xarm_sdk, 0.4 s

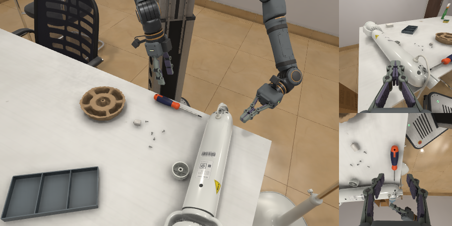R 286 -161 141, 24 24 -94, -71 71 0, 59. L 524 57 109, 32 -88 -34, -94 -34 0, 0. Camera 916 -405 683, -61 27 -74, 32 95 9
right.set_servo_cartesian([285.7, -160.9, 141.0, -179.9, 19.8, -134.8])
right.set_gripper_position(476)
left.set_servo_cartesian([523.8, 56.5, 108.6, -179.3, -70.1, -70.6])
left.set_gripper_position(0)

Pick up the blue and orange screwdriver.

right.set_servo_cartesian([286.8, -161.0, 92.9, -179.8, 19.7, -134.8])
left.set_servo_cartesian([525.3, 56.5, 60.2, -179.3, -70.1, -70.5])
left.set_gripper_position(3)
